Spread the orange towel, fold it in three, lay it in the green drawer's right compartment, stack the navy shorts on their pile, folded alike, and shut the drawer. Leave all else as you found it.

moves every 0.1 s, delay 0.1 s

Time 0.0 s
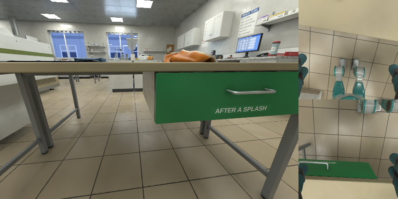C517 R550454307500600500403500475126t500425646i512574647m488574647e613432293 L465450328500600499597500525126t500575645i512426647m488426647e413418281 E485517

hold
R500499500 L500498500
R500495499e500496500 L500494500e500499502
R500490499e500490499 L500490499e500497503
R500486499e500485497 L501486499e501492502
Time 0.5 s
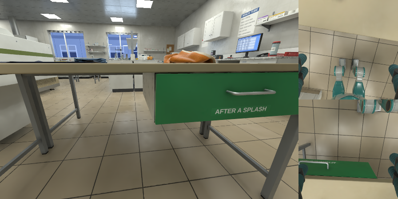C517 R550454307500600500403500475126t500425646i512574647m488574647e613433293 L465450328500600499597500525126t500575645i512426647m488426647e413419281 E485517

R500482500e500482497 L500482499e502488501
R500478500e499479497 L500478500501500500500e503485500
R500475500501500500500e498479499 L500475500e505483500
R500476500e498480499 L500476500e505483500
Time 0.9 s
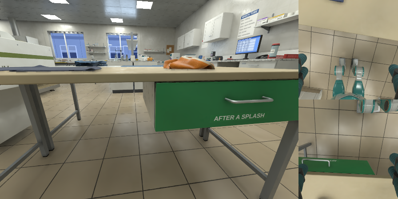C517 R550453307500600500403500475126t500425646i512574647m488574647e613432292 L465448328500600500597500525126t500575645i512426647m488426647e414422281 E485517

R500479500e499480498 L500479500e504483499
R500481500e500480497 L500481500e504483499
R500482500e500481498 L500481500e503483499
R500481500e500481498 L500480500e503482499
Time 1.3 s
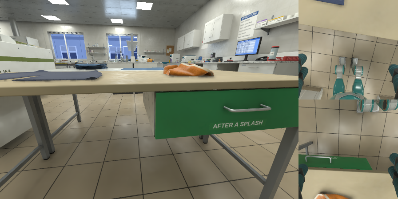C517 R550451306500600501403500475126t500425646i512574647m488574647e613430291 L466447327500600500597500525126t500575645i512426647m488426647e417421280 E485517

R500481500e500480498 L500481500e503482499
R500479500e500480497 L500480500e503481498
R500479500e500480497 L500479500e503481498
R500480499e500481498 L500480500e503482498
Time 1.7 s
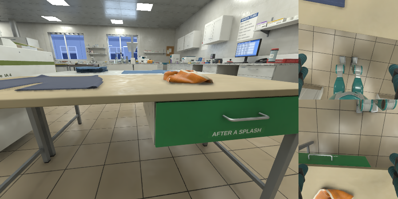C517 R550451306500600501403500475126t500425646i512574647m488574647e613431289 L466446326500600500597500525126t500575645i512426647m488426647e418423279 E485517

R500479499e500480497 L500479500e503481498
R500479500e500479497 L500479499501500501500e503480497
R500481500e500481498 L500480499e503480497
R500479500501500500500e500480497 L500478499e504479496
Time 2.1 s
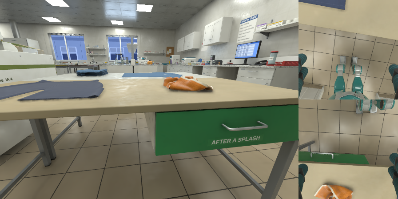C517 R550451304500600501403500475126t500425646i512574647m488574647e613431287 L466446325499600501597500525126t500575645i512426647m488426647e419423277 E485517

R501479499e501480497 L500479500e504480496
R501479499e501479497 L501478499e504478496
R500478500e500477497 L501477499e504476494
R500476500e500475495 L500476500e506474493
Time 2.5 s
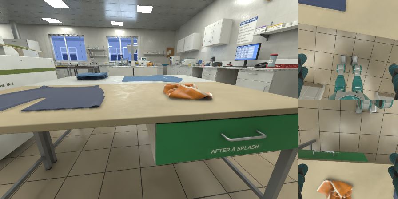C517 R551452303500600502403501475126t500425646i512574647m488574647e613432284 L467447323499600501597500525126t500575645i512426647m488426647e422424274 E485517

R500477499e501475493 L500477500e506475492
R500478499e501475492 L500477499e507476491
R500480500e501476492 L500480500501500500500e508477491
R500480500e500477492 L500480500e510477490
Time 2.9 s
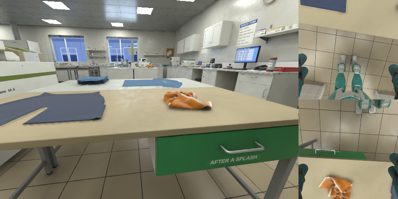C517 R552454301500600502403501475126t500425646i512574647m488574647e613433280 L467449322499600501597500525126t500575645i512426647m488426647e425426269 E485517

R500481500e499479492 L500481501500500500500e514479489
R499486501e499482493 L499487502499500500500e516483490
R499491502499500500500e498486493 L499492503e517487489
R499495503 L499498503499500500500e515494493
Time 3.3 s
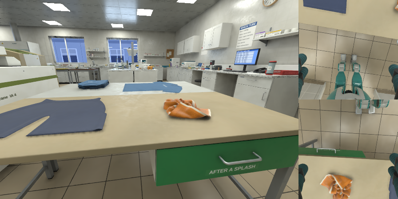C517 R552459300500600501403500475126t500425646i512574647m488574647e613436276 L467454321500600500597500525126t500575645i512426647m488426647e431429264 E485517

R500500504499500500500e498500501 L499502503
R500504503e498508507 L499507503499500500500
Re500504503
L501493499501500500500
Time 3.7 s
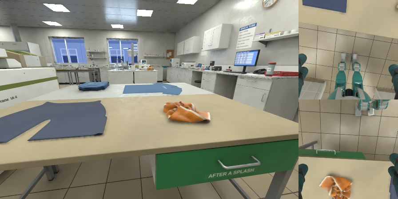C517 R551463302500600499403500475126t500425646i512574647m488574647e612439277 L467460323500600498597500524126t500575645i512426647m488426647e435432263 E485517

hold
L500497498 E501501
E515512
E537530
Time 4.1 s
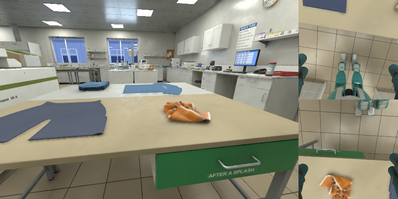C517 R552463301500600500403500476126t500425646i512574647m488574647e612439276 L467458322500600499597500524126t500575645i512426647m488426647e435432263 E486517

E556544
E557545
R500499499
hold
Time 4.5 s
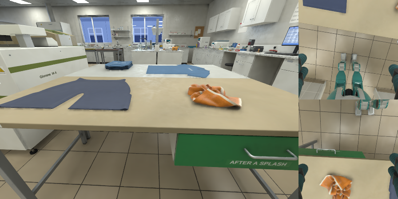C527 R566459289500600500400500496126t500425646i512574647m488574647e620435252 L487455327500600499600500504126t500575645i512426647m488426647e444428276 E498527

hold
hold
hold
hold
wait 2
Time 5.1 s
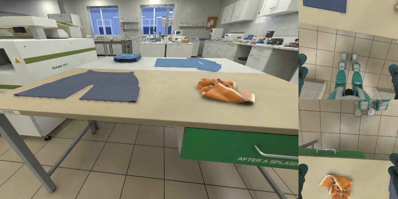C529 R568458286500600500400500500126t500425646i512574647m488574647e621434247 L491454328500600499600500500126t500575645i512426647m488426647e446427278 E500529

B502498500
B504494499
B506490498
B509487498
B512483497
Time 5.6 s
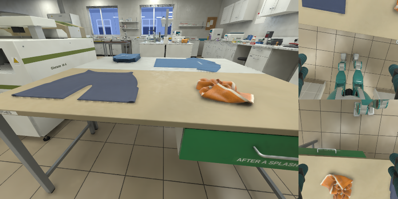C529 R568458286500600500400500500126t500425646i512574647m488574647e621434247 L491454328500600499600500500126t500575645i512426647m488426647e446427278 E500529

B514480496
B515477496
B517475496
B519472495
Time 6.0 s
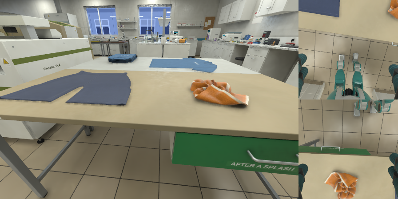C529 R568458286500600500400500500126t500425646i512574647m488574647e621434247 L491454328500600499600500500126t500575645i512426647m488426647e446427278 E500529

B521469494
B523467494
B524465494
B525464494
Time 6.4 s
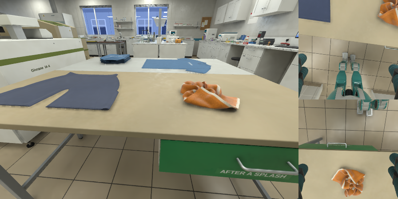C529 R568458286500600500400500500126t500425646i512574647m488574647e621434247 L491454328500600499600500500126t500575645i512426647m488426647e446427278 E500529

B525463494
B526462493
B526461493
B526461493
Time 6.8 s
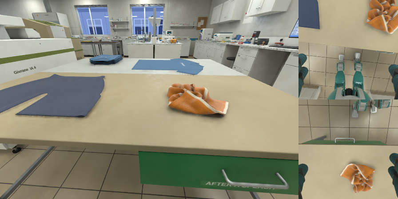C529 R568458286500600500400500500126t500425646i512574647m488574647e621434247 L491454328500600499600500500126t500575645i512426647m488426647e446427278 E500529

B526462494
B526462494
B525463494
B524464493
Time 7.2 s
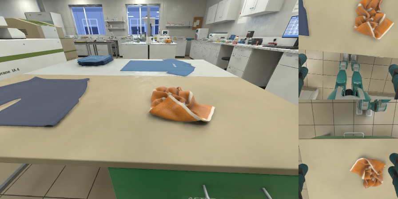C529 R568458286500600500400500500126t500425646i512574647m488574647e623434248 L491454328500600499600500500126t500575645i512426647m488426647e448427279 E500529

B524465494
B522467494
B521470495
B519473495
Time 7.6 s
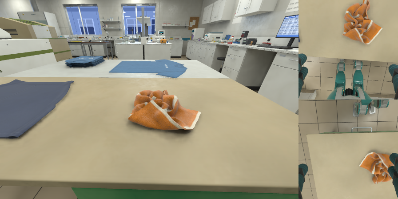C529 R568458286500600500400500500126t500425646i512574647m488574647e622434248 L491454328500600499600500500126t500575645i512426647m488426647e447427279 E500529

B517475496
B515478496
B513481497
B511484497
